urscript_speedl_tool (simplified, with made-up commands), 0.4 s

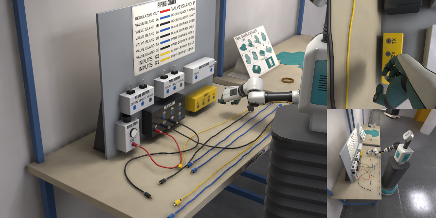R 326 899 2113, 2 70 71, -100 -2 5, 11, tips 17 28 107, 17 66 108, 6 43 74, -10 40 66, -21 39 60. Base. Camera 963, 0 40 92, 100 1 0

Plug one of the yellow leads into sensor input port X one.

speedl(in_tool([-0.091, -0.166, 0.121, 0.51, 0.03, 0.49]), a=5)
rq_move(225)
set_thumb([0.000, 0.000, 0.000])
set_index([0.000, 0.000, 0.000])
set_middle([0.000, 0.000, 0.000])
set_ring([0.000, 0.000, 0.000])
set_little([0.000, 0.000, 0.000])
set_base([0.000, 0.000, 0.000])
